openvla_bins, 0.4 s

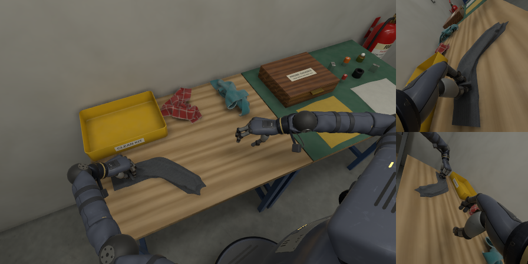R 190 36 876, -35 49 79, -92 -35 -19, 50, tips 15 15 125, 24 79 126, 6 80 125, -10 40 66, -21 39 60. L -275 176 925, 14 48 86, -74 64 -23, 0, tips 16 -37 126, 24 -52 126, 9 -51 128, -10 -43 56, -22 -42 51. Base. Camera 875, -1 -59 -81

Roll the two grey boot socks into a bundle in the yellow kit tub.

128 128 128 128 128 128 132 128 128 128 128 128 128 128 128 128 128 128 128 128 128 128 128 126 127 125 128 124 0 128 128 128 128 128 128 128 128 128 128 128 128 128 128 128 128 128 128
